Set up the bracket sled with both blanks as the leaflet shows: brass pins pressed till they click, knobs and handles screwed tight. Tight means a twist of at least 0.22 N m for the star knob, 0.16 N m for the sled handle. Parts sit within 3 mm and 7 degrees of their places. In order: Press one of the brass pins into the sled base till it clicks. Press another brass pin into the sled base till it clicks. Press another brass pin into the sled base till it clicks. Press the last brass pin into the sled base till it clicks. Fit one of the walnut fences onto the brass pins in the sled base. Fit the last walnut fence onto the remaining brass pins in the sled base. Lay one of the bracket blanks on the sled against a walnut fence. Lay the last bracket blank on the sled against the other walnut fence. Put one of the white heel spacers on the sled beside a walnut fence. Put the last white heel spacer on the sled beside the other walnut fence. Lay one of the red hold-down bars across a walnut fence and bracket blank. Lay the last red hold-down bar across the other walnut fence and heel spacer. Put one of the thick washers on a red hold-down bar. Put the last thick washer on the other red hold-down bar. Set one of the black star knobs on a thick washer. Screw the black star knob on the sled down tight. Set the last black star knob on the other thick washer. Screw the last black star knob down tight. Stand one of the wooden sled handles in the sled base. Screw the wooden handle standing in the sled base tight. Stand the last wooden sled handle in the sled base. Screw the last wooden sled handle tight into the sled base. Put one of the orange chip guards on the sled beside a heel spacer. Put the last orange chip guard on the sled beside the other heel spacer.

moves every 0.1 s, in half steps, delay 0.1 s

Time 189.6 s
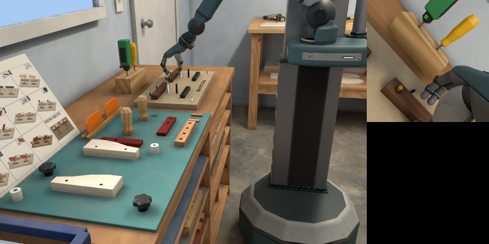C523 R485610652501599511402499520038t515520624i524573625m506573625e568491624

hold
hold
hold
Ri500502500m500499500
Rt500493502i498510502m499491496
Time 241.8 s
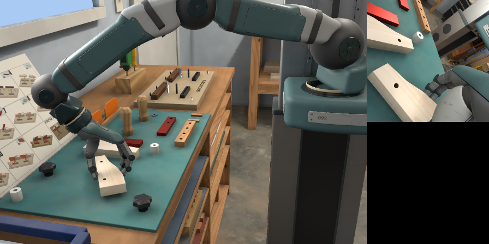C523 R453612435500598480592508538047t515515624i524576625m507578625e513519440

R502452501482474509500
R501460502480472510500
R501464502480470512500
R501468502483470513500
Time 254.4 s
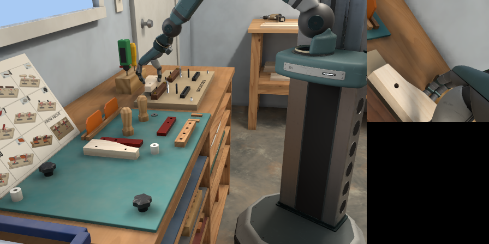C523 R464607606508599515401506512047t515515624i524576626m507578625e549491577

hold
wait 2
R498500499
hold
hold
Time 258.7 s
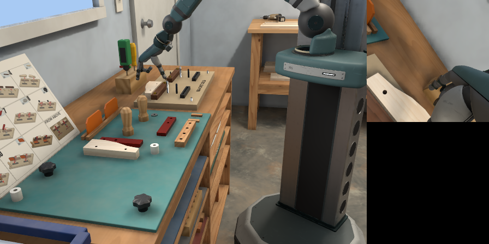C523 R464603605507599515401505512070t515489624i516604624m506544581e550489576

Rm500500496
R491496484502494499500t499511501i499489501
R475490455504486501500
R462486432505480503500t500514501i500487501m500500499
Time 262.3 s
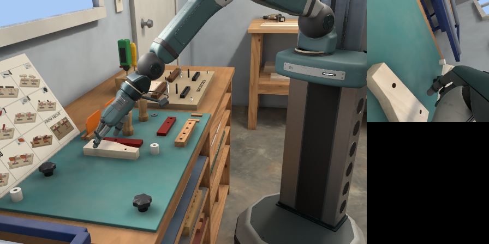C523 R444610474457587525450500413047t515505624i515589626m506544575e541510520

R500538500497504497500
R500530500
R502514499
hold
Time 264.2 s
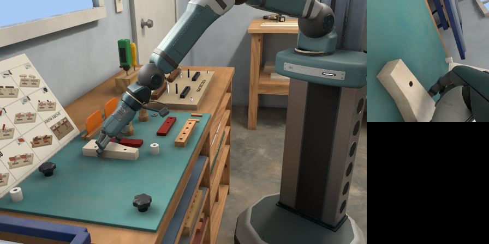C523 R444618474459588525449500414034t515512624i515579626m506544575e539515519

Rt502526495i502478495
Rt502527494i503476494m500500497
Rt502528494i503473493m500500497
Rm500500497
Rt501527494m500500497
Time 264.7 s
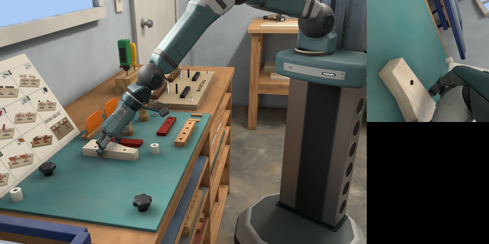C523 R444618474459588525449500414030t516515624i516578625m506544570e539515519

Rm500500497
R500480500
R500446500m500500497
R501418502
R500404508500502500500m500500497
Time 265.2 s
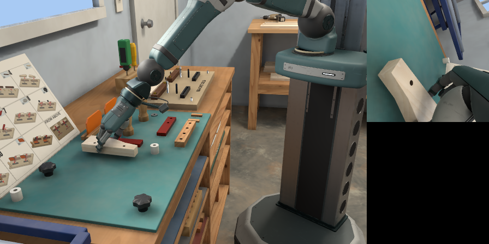C523 R444614474459588525449500414030t515515624i516578625m506544567e541511520

R499408527500504500500
R500422558499508498500
R500442583499512498500m500501499
R502466595500514500500
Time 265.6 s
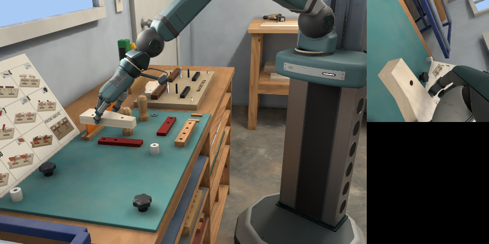C523 R444593481459588526446500416030t515515624i516578625m506544564e546498525

R506482602500514500500
R509490606500516500500
R513494606500516500500
R517498605501516498500
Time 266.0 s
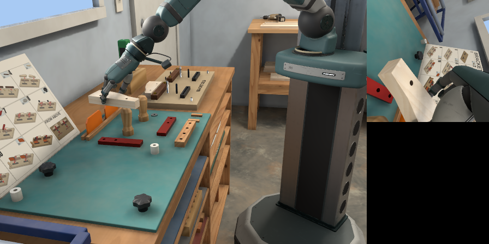C523 R445588499462588529438499421031t515515624i516578625m506545563e550489534

R520500607501516498500
R523500606500516500500
R529500604500516500500
R533498603502516499500
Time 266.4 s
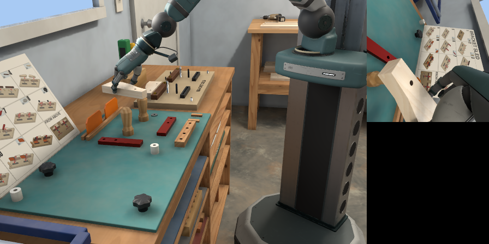C523 R450588522466588534429500430031t515515624i516577625m506545563e553483543

R535498602502516499500
R538500599499518498500
R544500598499518498500
R548500597502518499500
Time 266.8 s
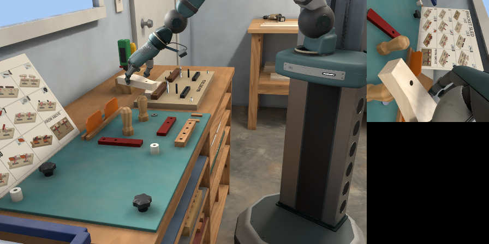C523 R459588546471588538420499440031t515515624i516577625m506545563e558478551

R552500596502518499500
R555500593500518500500
R560504589500518500500
R564506588502518499500
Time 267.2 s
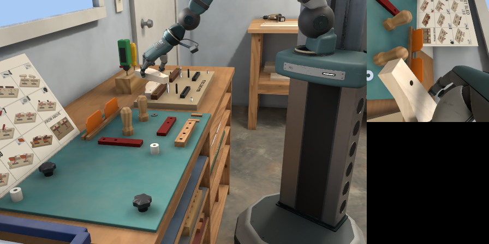C523 R469588563476588541413500450031t515515624i516577625m506545563e565473557

R567510585501518498500
R570514580499520498500
R573520575500520500500
R576526572502520499500t503528494
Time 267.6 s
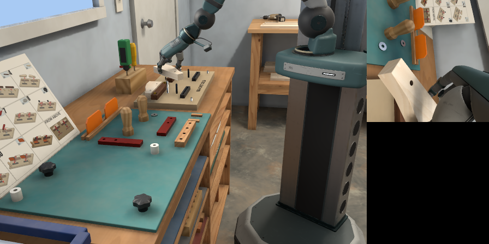C523 R486590583483588544406500465031t515515624i516577625m506545563e571470563

R574528564502518499500
R570528555502516499500
R558524544499514498500
R547518533499512498500
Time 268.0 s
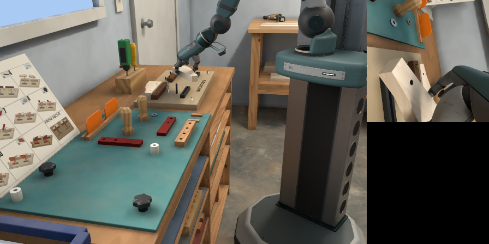C523 R501595595488588546403499476031t516515624i516578625m506545563e573470568

R531512522
R513506511502502499500
hold
hold
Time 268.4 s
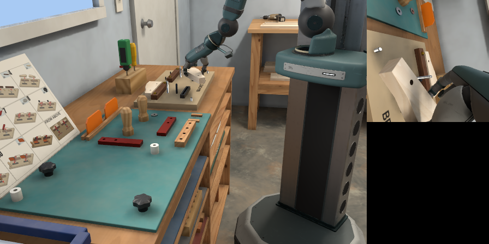C523 R509599600492588547401500483031t516515624i516578625m506545563e573470570

hold
hold
R500498500
R500490500e502492499
R500478500e500478500
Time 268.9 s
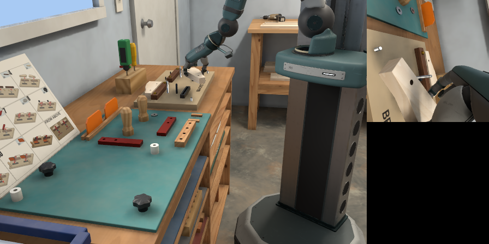C523 R509599601492588547401500483031t516515624i516578625m506545563e574470570

R500466500e498466501
R500454500e504456499
R500446500e511450495
R502450499e508454498
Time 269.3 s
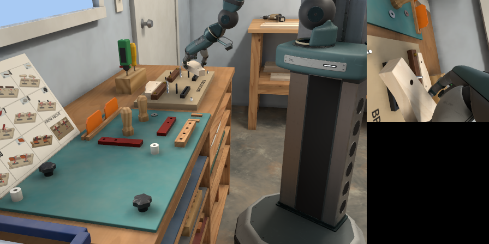C523 R509590601492588547401500483031t516515624i516578625m506545563e574463570

R502456499e504456499
R500460500e500460500
R500460500t501527494e498460501
R500460500e498460501
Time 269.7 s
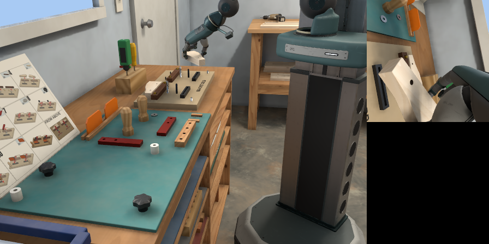C523 R509580601492588547401500483031t516515624i516578625m506545563e575453570

R500458500e500460500
R500460500e500460500
R500462500e496462501
R500472500e487466506
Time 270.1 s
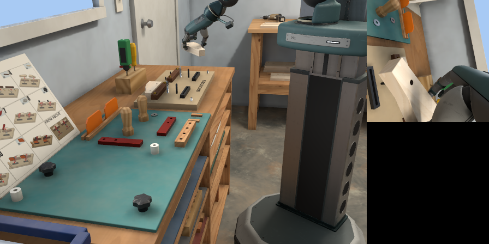C523 R509571601492588547401500483031t516515624i516578625m506545563e575444570

Re489482505
R500498500
hold
hold
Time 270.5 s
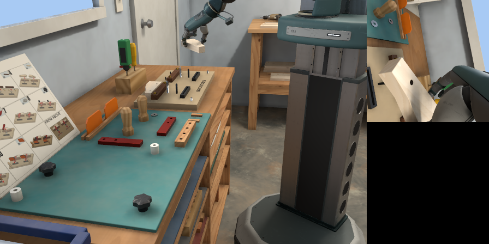C523 R509569601492588547401500483031t516515624i516578625m506545563e573440571

hold
hold
B500500506
B500500518
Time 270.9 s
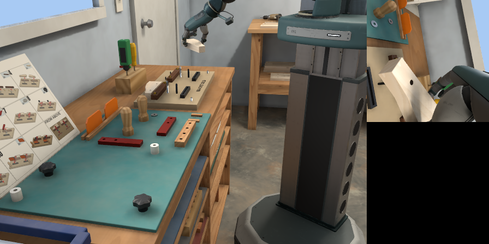C523 R509569601492588547401500483031t516515624i516578625m506545563e574440570

B500500532
R499498498 B500500545
B500500557
B500500565
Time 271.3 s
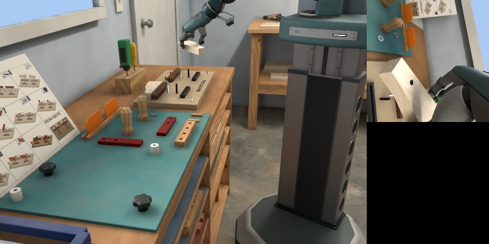C523 R506569588487588546404500472031t516515624i516577625m506545563e573440566

R501500498 B500500570
B500500572
B500500571
R500498500 B500500566
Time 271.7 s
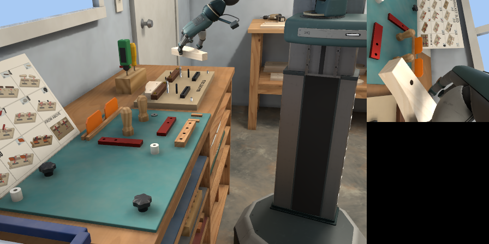C523 R504569562477588542412500452031t516515624i516578625m506545563e574440556

B500500561
B501501550
B501501537
R504502476 B500501523
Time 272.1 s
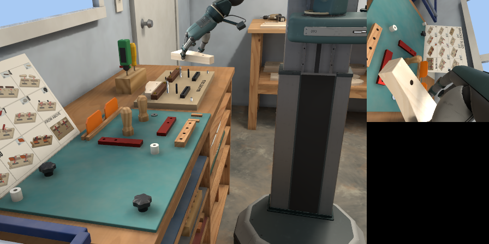C523 R506568545470588537422500437031t516515624i516578625m506545563e577440548

R498502486500502500500 B500501509
R501502481 B503501501
B510501499
B517501499
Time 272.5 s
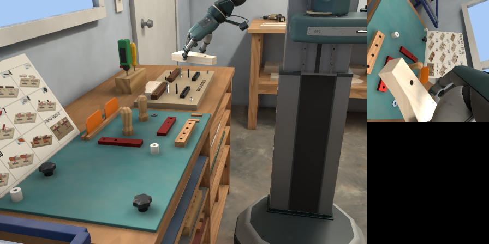C523 R507568542469588536424499436031t516515624i516577625m506545563e577440545

B524500498
B531500496
B538500496
R507500473 B545500495
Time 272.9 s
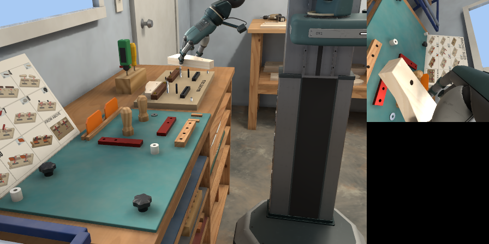C523 R503569530469588536424500435031t516515624i516577625m506545563e574441535

B551500497
Rt500527494 B555500498
B558500499
B562500499
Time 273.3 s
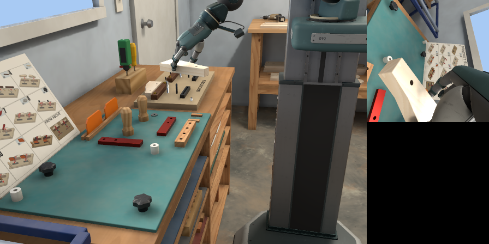C523 R498569508469588536424500435031t515515624i516578625m506545563e568441514

B565500499
B568500499
B570500499
B572499498
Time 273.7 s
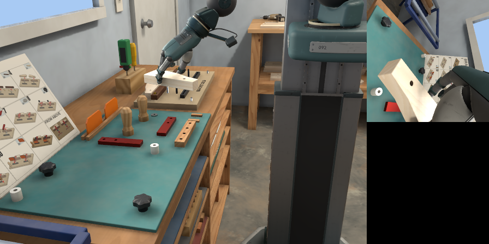C523 R487570478470588537424501435031t515515624i516578625m506545563e563440487

B571500499
B570500502
B569500500
B567500500
